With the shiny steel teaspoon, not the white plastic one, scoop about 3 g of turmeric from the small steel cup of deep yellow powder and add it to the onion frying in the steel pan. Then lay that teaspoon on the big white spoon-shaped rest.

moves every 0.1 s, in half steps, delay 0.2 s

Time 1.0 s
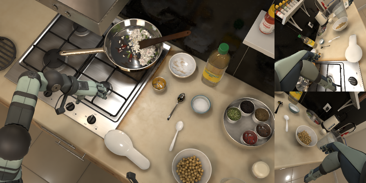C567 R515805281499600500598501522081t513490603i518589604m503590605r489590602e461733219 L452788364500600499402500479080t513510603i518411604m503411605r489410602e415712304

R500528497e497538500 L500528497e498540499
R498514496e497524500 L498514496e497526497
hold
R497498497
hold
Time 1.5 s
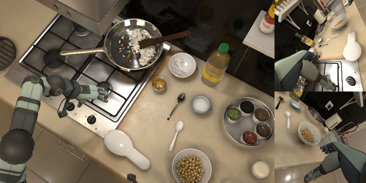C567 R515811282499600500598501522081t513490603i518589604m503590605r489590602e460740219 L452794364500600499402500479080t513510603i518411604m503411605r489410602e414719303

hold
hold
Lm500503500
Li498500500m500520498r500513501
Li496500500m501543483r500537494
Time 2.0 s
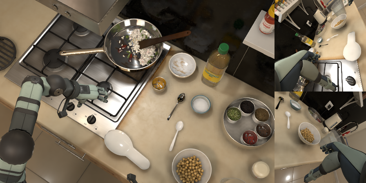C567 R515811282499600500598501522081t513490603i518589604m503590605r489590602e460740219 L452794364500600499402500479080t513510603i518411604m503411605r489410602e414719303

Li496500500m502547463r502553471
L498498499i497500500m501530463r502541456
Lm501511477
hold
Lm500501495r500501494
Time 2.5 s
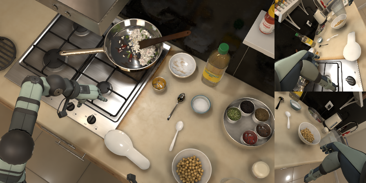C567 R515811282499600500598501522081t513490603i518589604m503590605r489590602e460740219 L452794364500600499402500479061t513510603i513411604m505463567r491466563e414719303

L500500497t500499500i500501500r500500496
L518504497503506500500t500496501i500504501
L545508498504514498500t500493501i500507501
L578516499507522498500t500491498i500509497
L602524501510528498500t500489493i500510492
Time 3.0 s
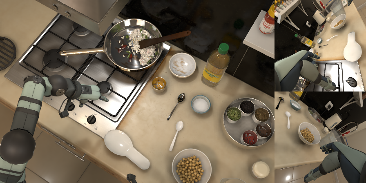C567 R515811281499600500598501522081t513490603i518589604m503590605r489590602e460740219 L457795364501600501401501484055t513507604i513415605m505464562r491467556e416720305

L618526501511534496500t500489488i500510488
L621526500509536495500t500490488i500509489
L619528499511534493500t500490492i500509494
L619530499512534494500t501490497i501509498
L618534498511532496500t501492499i501510500
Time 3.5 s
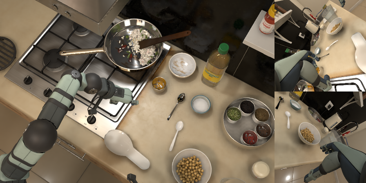C567 R515811282499600500598501522081t513490603i518589604m503590605r489590602e460740219 L488803366505599509401504514029t513490592i513432592m505464562r491467556e429730316

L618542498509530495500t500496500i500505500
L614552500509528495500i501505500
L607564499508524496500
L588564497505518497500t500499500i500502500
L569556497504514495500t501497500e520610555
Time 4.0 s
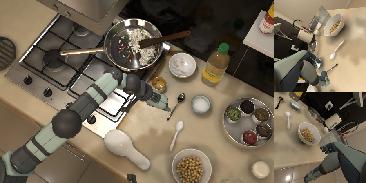C567 R515811282499600500598501522081t513490603i518589604m503590605r489590602e460740219 L519815366511598515408504540017t513482591i515442592m505464562r491467556e442752331

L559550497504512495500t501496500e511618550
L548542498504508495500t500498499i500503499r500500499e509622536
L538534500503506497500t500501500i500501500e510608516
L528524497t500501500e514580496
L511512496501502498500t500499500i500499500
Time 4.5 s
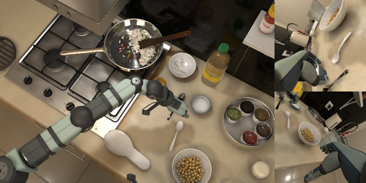C567 R515811282499600500598501522081t513490603i518589604m503590605r489590602e460740219 L536828367515597517413505548013t514479590i514444591m505464562r491467555e446781341

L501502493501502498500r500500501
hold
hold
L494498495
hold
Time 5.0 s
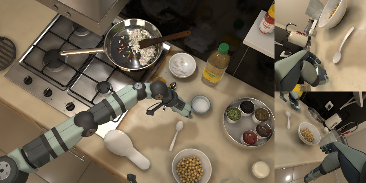C567 R515811282499600500598501522081t513490603i518589604m503590605r489590602e460740219 L537830368516597517413505549012t514478590i514443591m505464562r491467556e447786340

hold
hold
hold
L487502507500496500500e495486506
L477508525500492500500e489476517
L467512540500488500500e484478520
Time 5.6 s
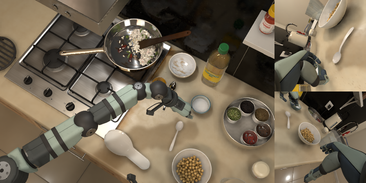C567 R515811282499600500598501522081t513490603i518589604m503590605r489590602e460740219 L537831369515597517413505548012t514478590i514443591m505464562r491467556e446785341

L462516547500486500500e482486522
L460516552500484500500e482496522
L463516552500484500500
L465520546502484501500
L470524537502488501500
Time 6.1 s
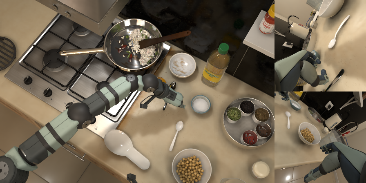C567 R515811282499600500598501522081t513490603i518589604m503590605r489590602e460740219 L528835383513597519407505537012t514478590i514443591m505464562r491467556e441780347

L481524520501492498500
L489528507
L494522498500500500500
L495518496
L497508495
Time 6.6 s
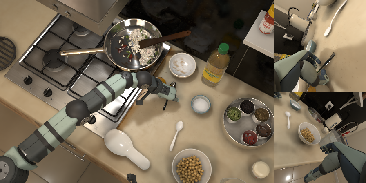C567 R515811282499600500598501522081t513490603i518589604m503590605r489590602e460740219 L525843389512597520405505531012t514478590i514443591m505464562r491467556e440783349

L495504493
hold
Lt501500501
hold
Li500500501
Lt501499501i500501501
L497496495t501496501i500504501
L495492496500502500500t501493498i501507497m500500499r500500499
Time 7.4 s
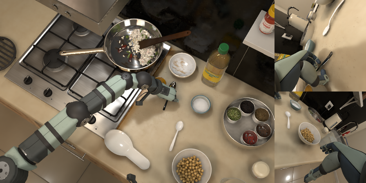C567 R515811282499600500598501522081t513490603i518589604m503590605r489590602e460740219 L525843389512597520405505531011t514478590i514443591m505464562r491467556e440785349

L495492496t502486494i503514493m500500497r500500497
Lt502482491i503516490
Lt502487494i502511495m500500497
L495494493t499506502i498498502m500500502r500500501
Lt499506502i498500502m500500501r500499500
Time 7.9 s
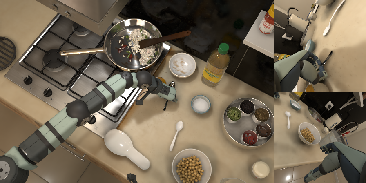C567 R515811282499600500598501522081t513490603i518589604m503590605r489590602e460740219 L525843389512597520405505532000t516468588i517452589m505464559r491467553e440784349

Lt499507501i499499501m500500499r500499499
L497498495t500500501i500502501r500500498
Lt500498500i500503500m500500497r500500498
Lt500498501i500501501m500500504r500500503
Lt500496501i500503501
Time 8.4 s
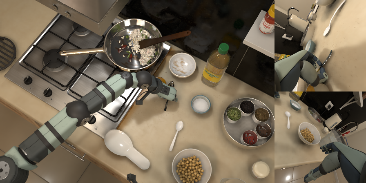C567 R515811282499600500598501522081t513490603i518589604m503590605r489590602e460740219 L525842389512597520405505532001t515472590i516453591m505464558r491466552e440784349

Lt500496501i501504501
Lt500496500
Lt500499499i500502498
Lt500497497i500504496m500500498r500500498
Lt501496497m500500497
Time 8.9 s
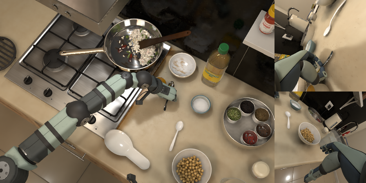C567 R515811282499600500598501522081t513490603i518589604m503590605r489590602e460740219 L525842389512597520405505532000t515469591i516455593m505464562r491466555e440784349

Lt501497498i501502498r500500498
Lt501496499i501503499m500500497r500500498
Lr500500498
L497492495t500497499m500500498r500500498
L497484495
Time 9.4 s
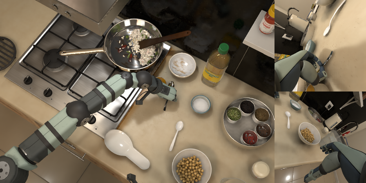C567 R515811282499600500598501522081t513490603i518589604m503590605r489590602e460740219 L525842389512597520405505532000t515469590i516455592m505464558r491466552e440784349

L495470496t500497499i500505498m500499499r500499498
L494456495
L498448493501494498500
L503446493501482496500
L508454491498468493500
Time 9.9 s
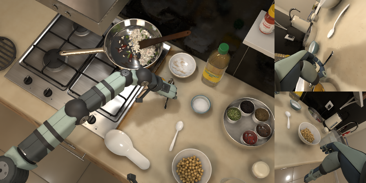C567 R515811282499600500598501522081t513490603i518589604m503590605r489590602e460740219 L525834389512597520405505530000t515469590i516455592m505463557r491465550e439778349

L513472490496456489500
L515488491494450488500
L516494493496448486500
L516494493497448487500
L516492493497448487500
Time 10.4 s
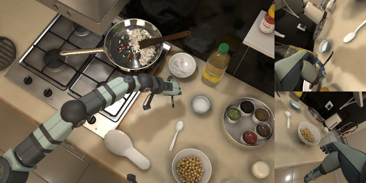C567 R515811282499600500598501522081t513490603i518589604m503590605r489590602e460740219 L529828387513597521402515491000t515469590i516455592m505463557r491465550e442762340

L518490491496448486500
L519492490496448486500
L517496488496448489500
L518494491496450489500
L515494491496456489500
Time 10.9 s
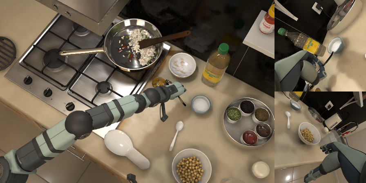C567 R515811282499600500598501522081t513490603i518589604m503590605r489590602e460740219 L534827386513596523420524445000t515469590i516455592m505463557r491465550e448761329

L511494493498464490500
L505496494499478494500t501496499i501505496
L501498496501490498500
hold
L495498496500500500500
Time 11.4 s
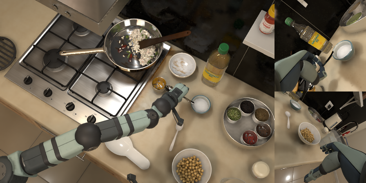C567 R515811282499600500598501522081t513490603i518589604m503590605r489590602e460740219 L537826385513596524440527425000t515469590i516455592m505463557r491465550e453769323

hold
L497496497
hold
hold
hold
hold
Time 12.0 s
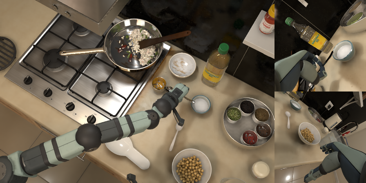C567 R515811282499600500598501522081t513490603i518589604m503590605r489590602e460740219 L537826385513596524440527425000t515469590i516455592m505463557r491465550e453769323

L494496498
L491494495
hold
hold
hold
L497496497498500499500
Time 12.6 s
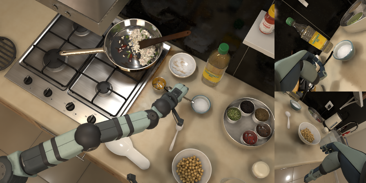C567 R515811282499600500598501522081t513490603i518589604m503590605r489590602e460740219 L537826385513596524440527425000t515469590i516455592m505463557r491465550e452767323

L494492508493496489500
L489484520488494477500
L488482524484492469500
L487480526482490468500
L488480524482492468500
L490480522482492468500
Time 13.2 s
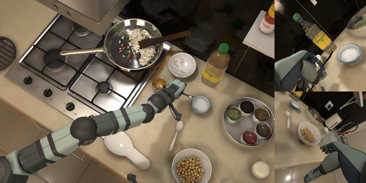C567 R515811282499600500598501522081t513490603i518589604m503590605r489590602e460740219 L536823389529594516448529419000t515469590i516455592m505463557r491465550e447762330

L488482524482490468500
L487482523482492468500
L480484518487492466500
L476486511491492464500
L472490506492492465500
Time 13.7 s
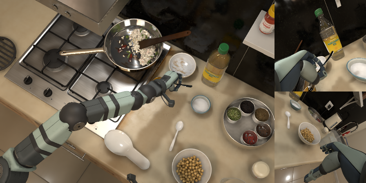C567 R515811282499600500598501522081t513490603i518589604m503590605r489590602e460740219 L534819395555583505464529411000t515469590i516455592m505463557r491465550e439758341

L472490506493490464500
L472490506493490464500
L473494504493492464500
L476506504494496467500t499497499i501506496
L479516504494498472500
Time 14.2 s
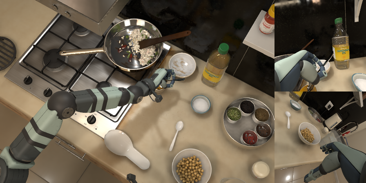C567 R515811282499600500598501522081t513490603i518589604m503590605r489590602e460740219 L528816398579560506483532407000t515469590i516455592m505463557r491465550e430757349

L486514501497500482500
hold
R498498496
hold
hold
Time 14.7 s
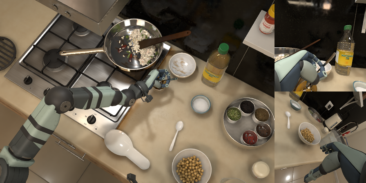C567 R515811282499600500598501522081t513490603i518589604m503590605r489590602e460740219 L525818399589546506490531406000t515469591i516456592m505463557r491465550e429760352

hold
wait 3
L500498497
hold
hold
hold
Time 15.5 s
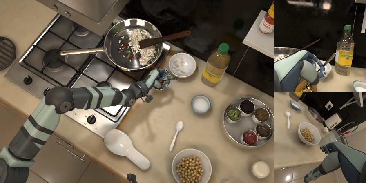C567 R515811282499600500598501522081t513490603i518589604m503590605r489590602e460740219 L525818399589546506490532406000t515469591i516456592m505463557r491465550e429761352

L500498497494500501500
L500498497488502498500
L500498497487502497500
L501498498486502499500
L501502498488502498500
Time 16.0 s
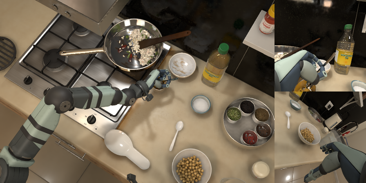C567 R515811282499600500598501522081t513490603i518589604m503590605r489590602e460740219 L526819398589546502489525404000t515469591i516456592m505463557r491465550e428761353

L500508497493502499500
L498512496
L498510496
L497508497
L491506498
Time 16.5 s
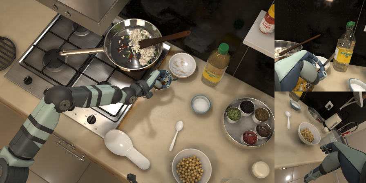C567 R515811282499600500598501522081t513490603i518589604m503590605r489590602e460740219 L526821398589545498488519403000t515469591i516456592m505463557r491465550e428763354

L488506498
L488506498
L490504500
L490502500
L488502498
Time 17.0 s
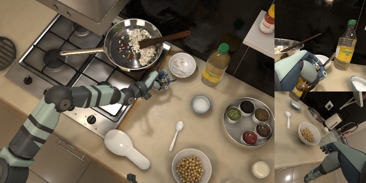C567 R515811282499600500598501522081t513490603i518589604m503590605r489590602e460740219 L524824399589545498488519403000t515469591i516456592m505463557r491465550e428763355

L488502498
L490500500t500496498i501505497
L491500498502498504500
L496500499501498508500
L500500497500498510500
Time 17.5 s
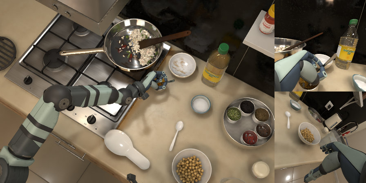C567 R515811282499600500598501522081t513490603i518589604m503590605r489590602e460740219 L522825399589546498488520403000t514469591i516456591m505463557r491465550e426763355

L501500498501498511500
L501500498501498511500
L501500498500498513500
L503502500499498514500
L503502500499498514500
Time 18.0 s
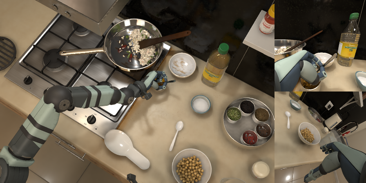C567 R515811282499600500598501522081t513490603i518589604m503590605r489590602e460740219 L523826399583555500488518402000t514469591i516456591m505463557r491465550e428761354

L503502500499498514500
L503502500499498514500t501495497i501504498
L503502500499498514500
L503504500499498514500
L503502497499498514500
